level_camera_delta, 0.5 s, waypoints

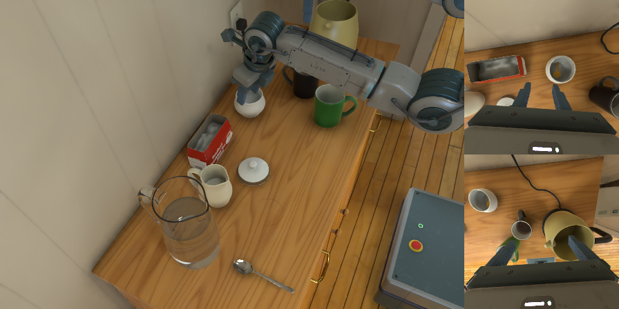R 177 556 941, 0 100 0, 46 0 89, 110. L -15 657 722, -21 96 19, 66 0 75, 44. Camera 1612, -7 78 62, 100 8 0

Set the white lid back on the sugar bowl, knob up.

R500500499500500500500 L504511371493500493500
